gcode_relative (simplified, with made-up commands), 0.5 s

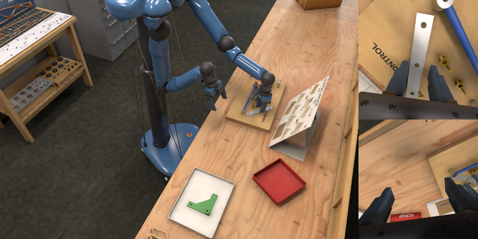R 412 -215 168, 35 0 -94, 28 95 10, 94. L 627 -59 55, 0 0 -100, -65 76 0, 38. Base. Camera 689 -1324 1286, -29 61 -74, 92 39 -3

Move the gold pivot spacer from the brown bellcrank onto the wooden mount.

T2 G91 G1 X4.2 Y91.6 Z30.8 A-0.1 B-0.2 C-18.1 S35.4
